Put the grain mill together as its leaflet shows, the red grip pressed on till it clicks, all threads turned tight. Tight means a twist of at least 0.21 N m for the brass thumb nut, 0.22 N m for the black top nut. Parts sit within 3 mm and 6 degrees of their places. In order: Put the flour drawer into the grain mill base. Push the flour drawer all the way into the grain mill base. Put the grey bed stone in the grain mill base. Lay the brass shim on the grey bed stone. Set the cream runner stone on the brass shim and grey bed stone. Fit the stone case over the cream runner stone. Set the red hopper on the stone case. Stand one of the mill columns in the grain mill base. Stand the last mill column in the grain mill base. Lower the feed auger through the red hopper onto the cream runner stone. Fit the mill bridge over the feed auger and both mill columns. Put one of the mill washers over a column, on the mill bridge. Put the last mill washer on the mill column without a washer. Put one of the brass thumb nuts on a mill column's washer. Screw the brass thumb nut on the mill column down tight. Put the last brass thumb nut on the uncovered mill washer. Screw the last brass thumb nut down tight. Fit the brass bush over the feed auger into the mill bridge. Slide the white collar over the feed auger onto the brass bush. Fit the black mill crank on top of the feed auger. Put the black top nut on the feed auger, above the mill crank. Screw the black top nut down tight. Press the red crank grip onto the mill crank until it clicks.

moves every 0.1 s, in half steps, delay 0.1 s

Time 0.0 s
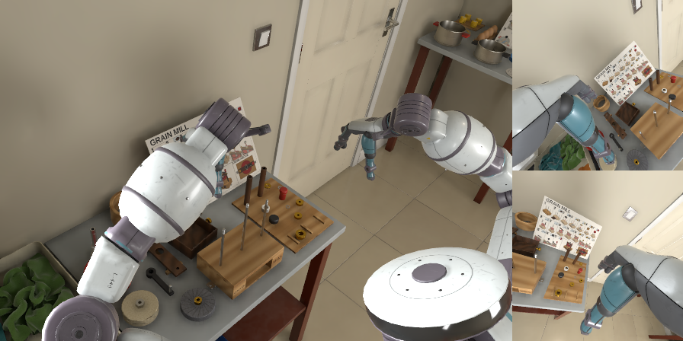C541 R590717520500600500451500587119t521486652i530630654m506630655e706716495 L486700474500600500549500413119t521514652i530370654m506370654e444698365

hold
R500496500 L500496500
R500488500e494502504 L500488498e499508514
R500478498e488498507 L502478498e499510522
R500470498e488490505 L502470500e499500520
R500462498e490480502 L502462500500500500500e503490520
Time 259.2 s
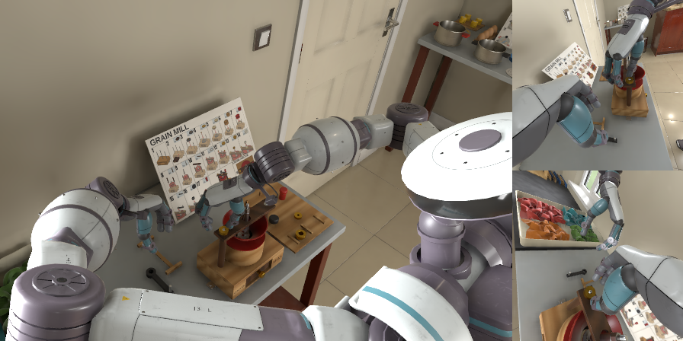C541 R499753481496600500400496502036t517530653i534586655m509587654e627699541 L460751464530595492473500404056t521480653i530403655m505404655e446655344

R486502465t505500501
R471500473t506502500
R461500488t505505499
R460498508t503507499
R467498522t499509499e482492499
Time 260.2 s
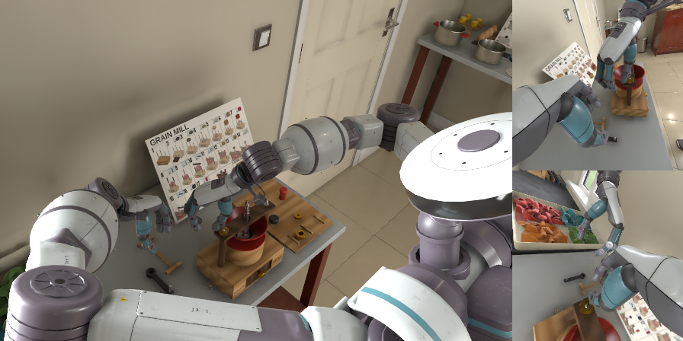C541 R492753483497600500400497503026t524539651i534586655m509587654e620700540 L459751464530595492473500404056t521480653i530403655m505404655e446655344

R538500496t494490501
R529498479t498493501
R519500471t502496501
R507500480t504499501
Rt505501501
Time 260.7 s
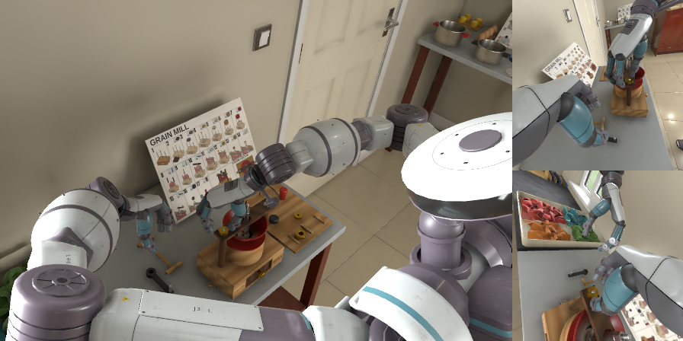C541 R500753480497600500400497502038t517528653i534586655m509587654e627700541 L460751464530595492473500404056t521480653i530403655m505404655e446655344

Rt504502500
Rt504502500
R502500500t503503500i500499500
R510502498500500496500t502505499
R518502497500496494500t501510498i500496499m500498499
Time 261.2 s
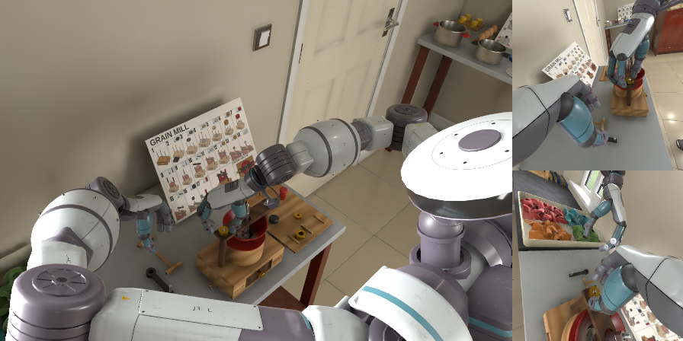C541 R500753480497600500400497502037t521529654i534586655m509587654e626700541 L460751465530595492473500404056t521480653i530403655m505404655e446655344

R514500499500468494500t500501500i500499500m500498501e512476505
R506500504500440498500i500501500e510458508
R500498504500428500500m500500501
R498500504498426500500e490472504
R496500502498426498500
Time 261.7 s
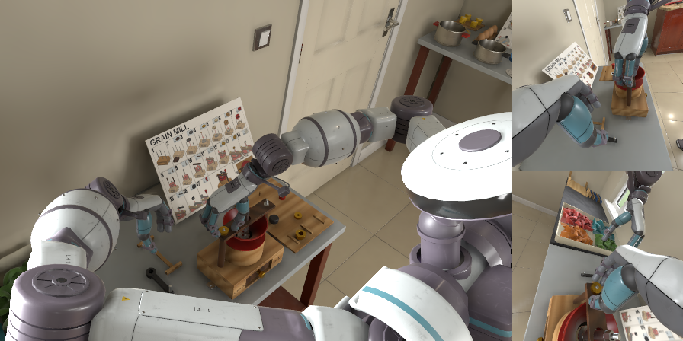C541 R503753479500600501408500461033t521531653i534585654m509585655e628694542 L460751464530595492473500404056t521480653i530403655m505404655e446655344

R496500502498428498500
R496500500498428500500e460528492
R498500500498450500500
R500504500500478498500
hold
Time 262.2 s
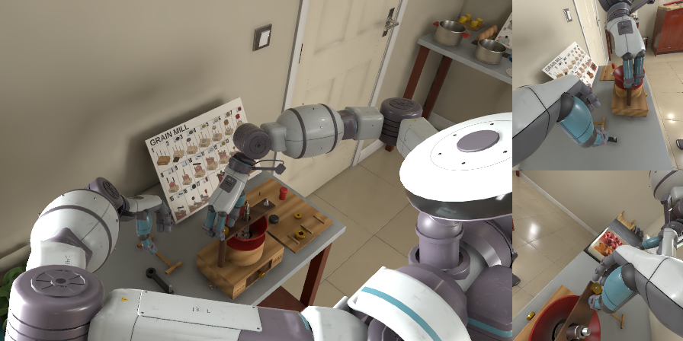C541 R502753480500600500442500419034t521531653i534585654m509585655e621696541 L460751464530595492473500404056t521480653i530403655m505404655e446655344

hold
R500502498
hold
hold
hold
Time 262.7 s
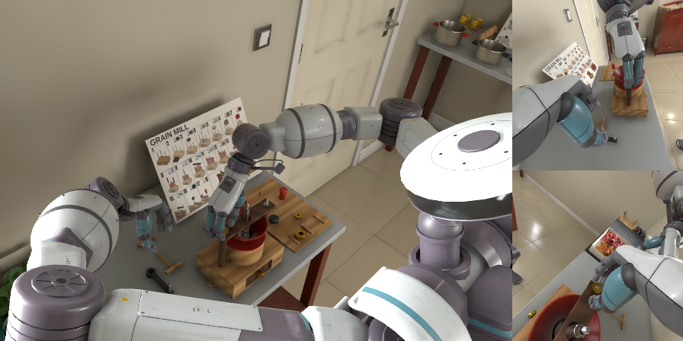C541 R502754480500600500442501418034t521531653i534585654m509585655e620696541 L460751464530595492473500404056t521480653i530403655m505404655e446655344

Rt500504500i500498500m500497500
Rt500507500i500494500m500493500
Rt500510500i500491500m500490500
Rt500510500i500490500m500489500
Rt500505500i500501500m500500499
Rt500505498i499497499m500497498
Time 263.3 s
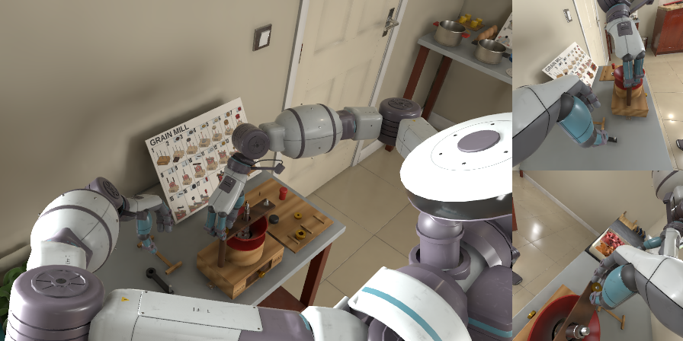C541 R502753480500600500442500418019t521539654i534579655m509577656e620696541 L460751464530595492473500404056t521480653i530403655m505404655e446655344

Rt501512496i498494498m500494497
Rt502517494i498489497m500489496
R500500500500510500500t502517494
R502500500500534500500i499489497
R502500500500556500500m499490496
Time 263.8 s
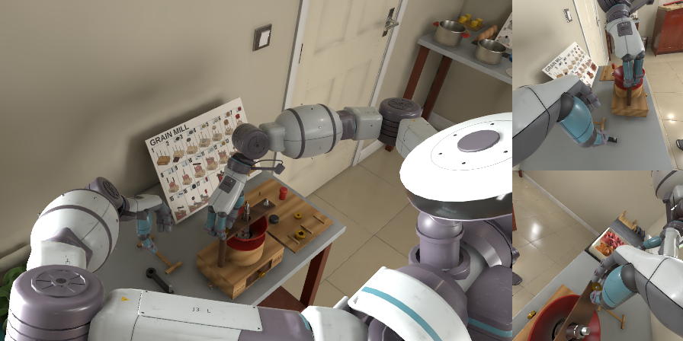C541 R502754480500600500440500420017t521541653i534580655m509577655e621696541 L460751464530595492473500404056t521480653i530403655m505404655e446655344

R502498502500566502500
R502498500500568502500
R502500500500568502500
R500498500500568502500
R500498500502568500500t507517495
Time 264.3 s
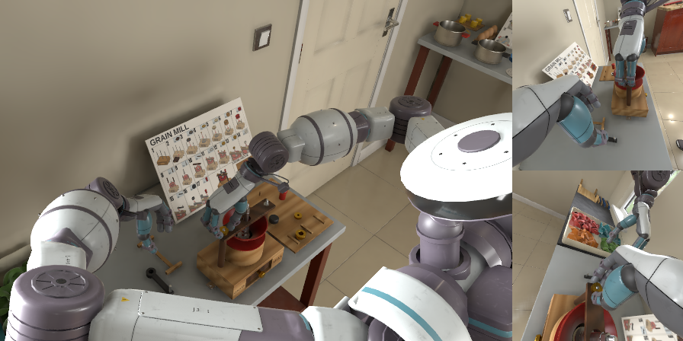C541 R503754479501600500407500464017t518541653i535578655m509578655e628694542 L460751464530595492473500404056t521480653i530403655m505404655e446655343

R500498500502562500500e488512497
R500498498502546502500
R500498498502532502500t510518495i497491497m500493497
R500498498500524500500
R500500500500494500500 L500498500
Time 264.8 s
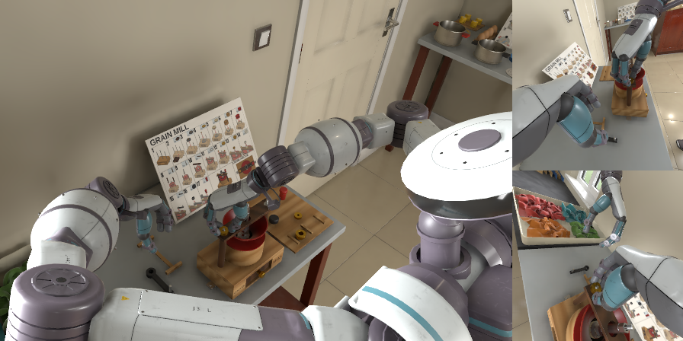C541 R503754479500600500400500509015t517541652i535578655m509575654e626698541 L460751464530595492473500404056t521480653i530403655m505404655e446654344

hold
hold
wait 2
Rt506522492i497488496m499490496
R498500498500502500500t508533486i497482494m499485493
R498500498500514500500t508536484i497481493m499483492
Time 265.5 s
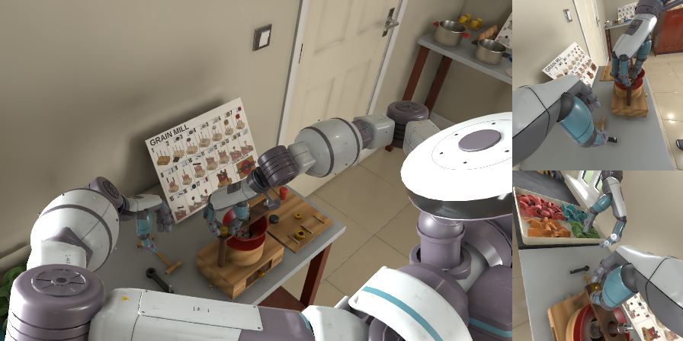C541 R503754479500600500400500506015t521541653i534578655m509576654e627698541 L460751464530595492473500404056t521480653i530403655m505404655e446654344

R498500498500526500500t508536484i496481493
R498500498500534500500e478508497
R498500498502534500500
R498500500502526500500
R498500500500518500500
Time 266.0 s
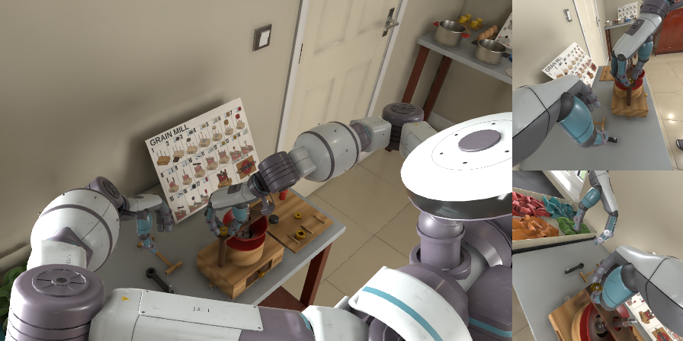C541 R503754479500600500404500527014t520542652i534577654m508575654e623700541 L460751464530595492473500404056t521480653i530403655m505404655e446654344

R498500500500514500500
R498500500502514500500
R498500502502514500500
R498500502500514500500t512536484
R498500502500522500500
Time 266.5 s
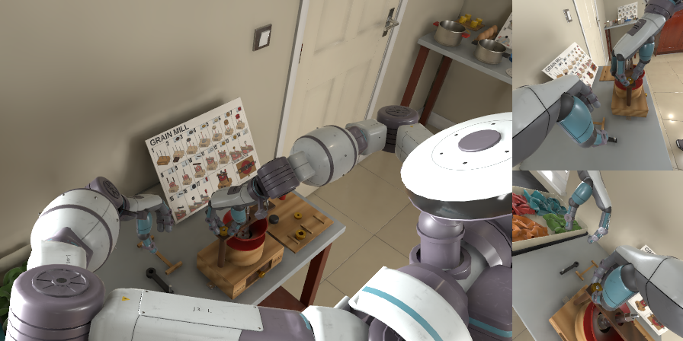C541 R503754479499600500408499539014t518542652i534577654m508576654e620702540 L460751464530595492473500404056t521480653i530403655m505404655e446654344

R498500500500530500500
R498500500500534498500e464506492
R498500500500534498500
R498500502502528500500t514536484i496481493
R498500502502520500500
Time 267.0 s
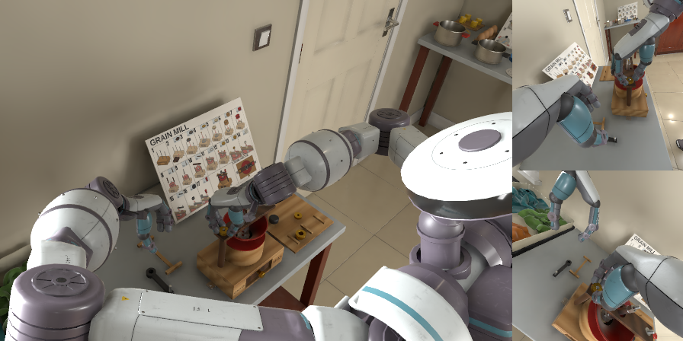C541 R502754478500600499419500559014t517542652i534577654m508576654e614704538 L460751464530595492473500404056t521480653i530403655m505404655e446654344

R500500502500514500500
R500500502500514500500
R500500502500514500500
R500500502500516498500t517537484
R500500502500524498500
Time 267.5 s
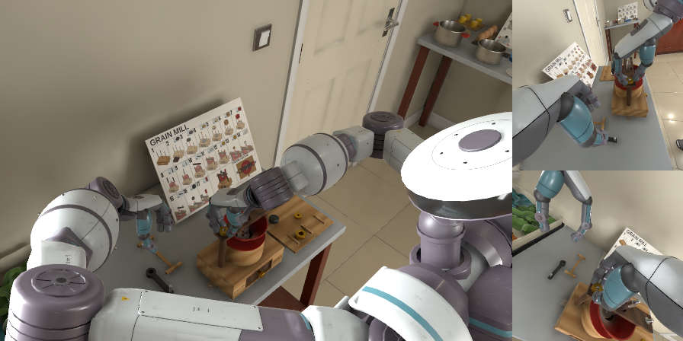C541 R502754478499600500427500569014t517542652i534576654m508577654e610706537 L460751464530595492473500404056t521480653i530403655m505404655e446654344

R500500502500530500500e465504490
R500500502502526500500
R500500502502520500500
R500500502500516500500
R500500502500514498500t517537483m499481491
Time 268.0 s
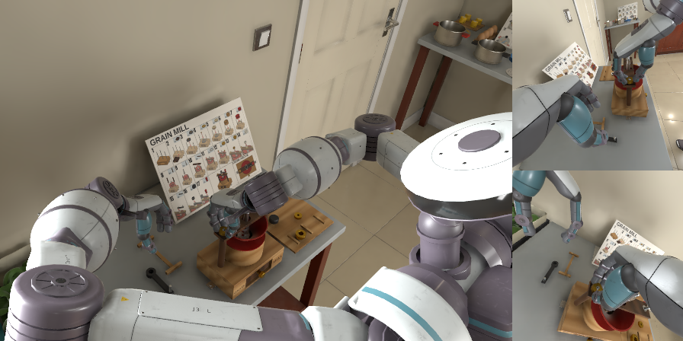C541 R502754478499600500441500581014t518542652i534576654m509577654e604707535 L460751464530595492473500404056t521480653i530403655m505404655e446654344

R500500502500514498500
R500500502500514500500
Rt519537483m499480491
hold
hold
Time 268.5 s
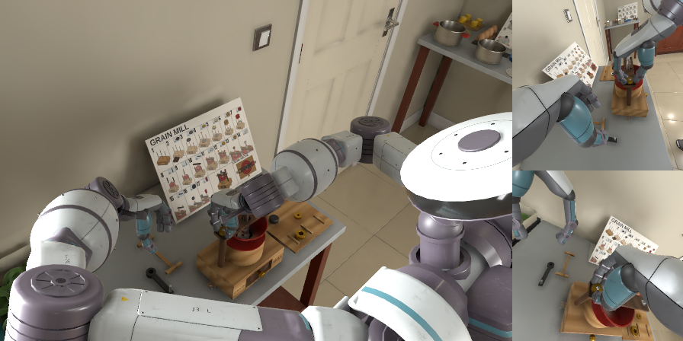C541 R502754478499600500448500585015t517542652i534576654m508577654e601708534 L460751464530595492473500404056t521480653i530403655m505404655e446654344

hold
Rt510520494i498490497m500490496
Rt499500500i500500501m500499500
Ri500501500m500501500
Rt501500500
Rt501501499i499501499
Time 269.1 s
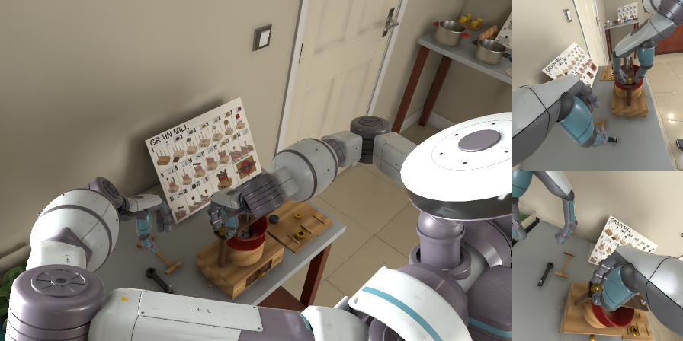C541 R502753479499600500449500586019t517539653i535578655m508578655e601708534 L460751464530595492473500404056t521480653i530403655m505404655e446654344

Rt501500500m500501500
Rt501496500i500504500m500505500
R500500500t503491500i500509500m500508500
Rt504488500i500511500m500509500
Rt502493500i499506500m501505500
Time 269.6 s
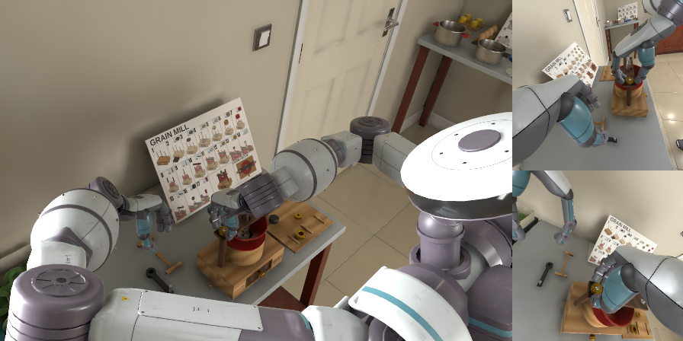C541 R502754479500600500449500586032t520532653i534585654m508585655e601709533 L460751464530595492473500404056t521480653i530403655m505404655e446654344

Ri500501500
hold
R504486504i500499500
R511462512500498500500
R527446529500494500500e539464520
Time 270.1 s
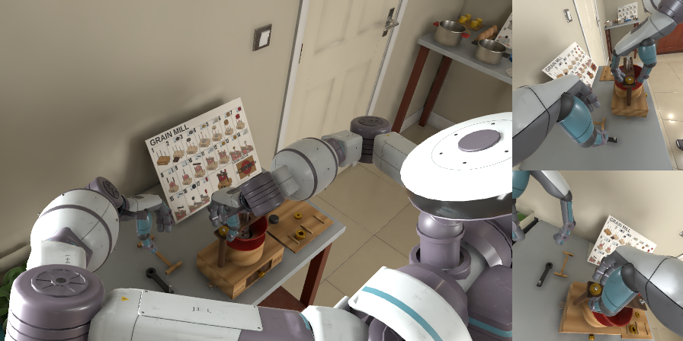C541 R503752479500600500449500586041t521527653i534588654m509588655e601708534 L460751464530595492473500404056t521480653i530403655m505404655e446654344

R551448554500490500500e580456530
R567464571500486500500e616462532
R576486578498484500500e635474524 L502500502
R576504580498484500500e643480515
R574518581500484500500e644486505
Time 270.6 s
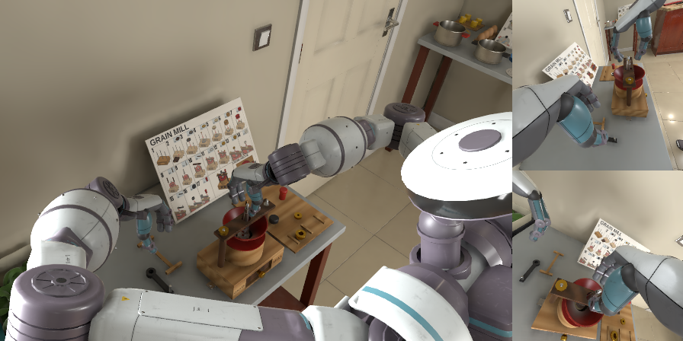C541 R517743495500600500440500580041t521527653i534588654m509588655e624699541 L460751465530595492473500404056t521480653i530403655m505404655e446654344

R574526579500484500500e644486497
R574524577500484500500e638482487
R572532575500486500500e631482482
R567544571500486500500
R563564565498486500500
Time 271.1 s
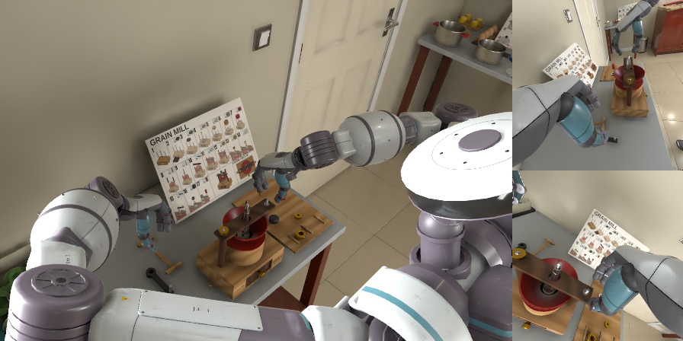C541 R536750516500600500429500570041t521527653i534588654m509588655e660695540 L460751465530595492473500404056t521480653i530403655m505404655e446654344

R555576557500488500500
R549582554500490500500
R549586552500490500500
R549586552500490502500e553496477
R548584550500490502500
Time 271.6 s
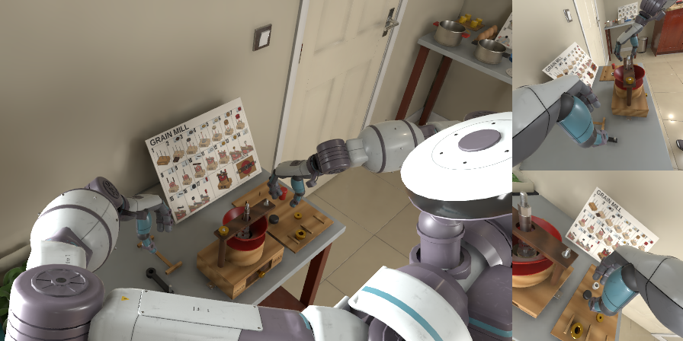C541 R549771531501600500422501562041t521527653i534588654m509588655e682695533 L460751465530595492473500404056t521480653i530403655m505404655e446654344

R549584552500490502500
R551586552500490500500
R548582550500490500500
R544576546500490500500
R536560536
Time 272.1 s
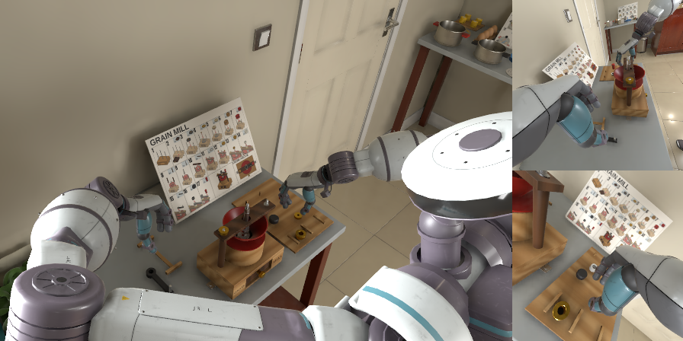C541 R562793544500600500416500555041t521527653i534588654m509588655e691696529 L460751465530595492473500404056t521480653i530403655m505404655e446654344

R521536521500496500500
R508516510
hold
hold
hold
